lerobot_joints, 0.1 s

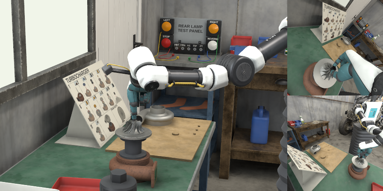R joints 59 -4 37 -38 -108 104, 594 -297 209, 0 0 -100, -32 -95 0, 4, tips 14 34 124, 16 61 125, 7 45 63, -10 42 56, -22 42 51. Torso joints 442. Base. Camera 1161 1075 655, -39 -89 -25, -92 40 2
{"j1.pos": 58.6, "j2.pos": -4.0, "j3.pos": 37.3, "j4.pos": -38.3, "j5.pos": -107.8, "j6.pos": 104.4, "grip.pos": 4, "thumb_x.pos": 14.2, "thumb_y.pos": 34.4, "thumb_z.pos": 123.6, "index_x.pos": 15.5, "index_y.pos": 60.9, "index_z.pos": 124.7, "middle_x.pos": 6.5, "middle_y.pos": 45.0, "middle_z.pos": 62.8, "ring_x.pos": -10.3, "ring_y.pos": 42.2, "ring_z.pos": 55.8, "little_x.pos": -22.1, "little_y.pos": 42.2, "little_z.pos": 50.7, "t1.pos": 442.3, "forward.pos": 0.0, "left.pos": 0.0, "turn_left.pos": 0.0}

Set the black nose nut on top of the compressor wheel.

{"j1.pos": 65.8, "j2.pos": -3.4, "j3.pos": 23.6, "j4.pos": -34.0, "j5.pos": -108.4, "j6.pos": 117.3, "grip.pos": 0, "thumb_x.pos": 15.2, "thumb_y.pos": 41.4, "thumb_z.pos": 121.6, "index_x.pos": 17.5, "index_y.pos": 52.9, "index_z.pos": 122.7, "middle_x.pos": 6.5, "middle_y.pos": 45.0, "middle_z.pos": 62.7, "ring_x.pos": -10.5, "ring_y.pos": 42.4, "ring_z.pos": 55.7, "little_x.pos": -21.7, "little_y.pos": 42.2, "little_z.pos": 50.5, "t1.pos": 442.3, "forward.pos": 0.0, "left.pos": -0.1, "turn_left.pos": 0.0}
